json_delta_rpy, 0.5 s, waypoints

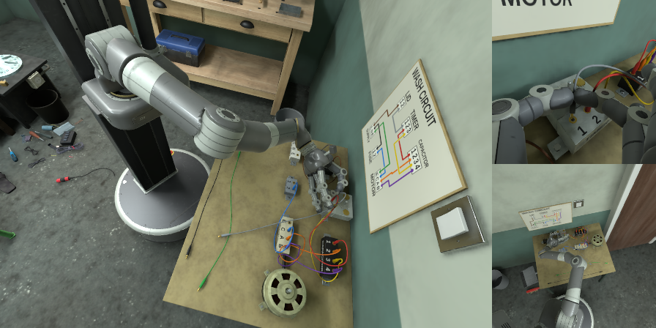R 756 331 74, 96 -16 -24, -15 -99 7, 0, tips 0 -13 157, 30 94 176, 0 10 161, -30 94 177. Base. Camera 706 -200 760, -31 45 -84, 71 70 11

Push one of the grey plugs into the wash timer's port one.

{"arm": {"position": {"x": -11.2, "y": -1.6, "z": -7.5}, "thumb": {"thumb_x": 0.0, "thumb_y": 7.6, "thumb_z": -4.4}, "index": {"index_x": 0.0, "index_y": 1.1, "index_z": -0.4}, "middle": {"middle_x": 0.0, "middle_y": -14.9, "middle_z": -8.9}, "ring": {"ring_x": 0.0, "ring_y": 0.2, "ring_z": -0.2}}, "base": {"forward": -0.1, "left": 0.0, "turn_left": 0.0}}
